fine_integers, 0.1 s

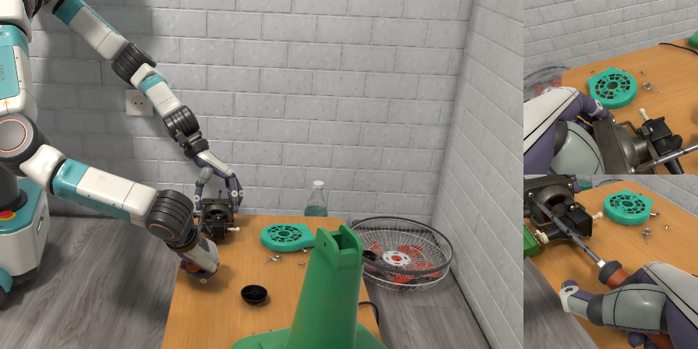R 506 -493 275, -31 32 -90, 94 22 -25, 0, tips 76 44 102, 19 32 74, 7 24 71, -7 17 65, -19 28 65. L 593 -307 331, -14 -45 -88, -98 16 8, 72, tips 9 -5 123, 23 -92 122, 4 -93 122, -11 -92 120, -28 -85 106. Camera 435 -1469 951, 20 89 -41, 98 -20 4
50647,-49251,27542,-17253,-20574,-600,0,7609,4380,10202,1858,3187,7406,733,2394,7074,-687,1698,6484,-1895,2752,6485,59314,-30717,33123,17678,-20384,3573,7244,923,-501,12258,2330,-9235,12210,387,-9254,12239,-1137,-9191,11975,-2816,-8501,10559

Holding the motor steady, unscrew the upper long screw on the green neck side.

50741,-49306,27506,-17265,-20578,-570,0,7602,4390,10204,1884,3225,7389,759,2388,7035,-701,1743,6143,-1709,2806,6405,59028,-30636,32451,17718,-20406,3609,5726,1124,-5207,10958,2102,-5852,12104,426,-7639,12135,-1220,-8452,12042,-2810,-8507,10596
